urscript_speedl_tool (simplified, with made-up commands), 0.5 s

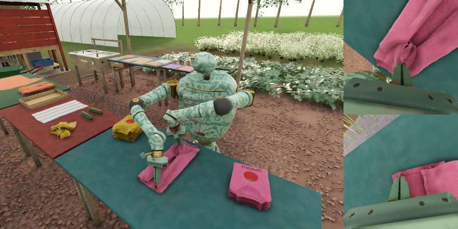R -91 740 654, -2 84 -55, -76 35 55, 2. L 38 699 906, 24 97 9, -96 22 18, 3. Base. Camera 786, -1 48 88, 100 2 0

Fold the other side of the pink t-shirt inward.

right: speedl(in_tool([-0.007, 0.025, 0.016, 0.09, -0.01, 0.05]), a=5)
right: rq_move(255)
left: speedl(in_tool([-0.016, 0.045, 0.055, -0.02, 0.10, -0.37]), a=5)
left: rq_move(252)
set_base([0.000, 0.000, 0.000])
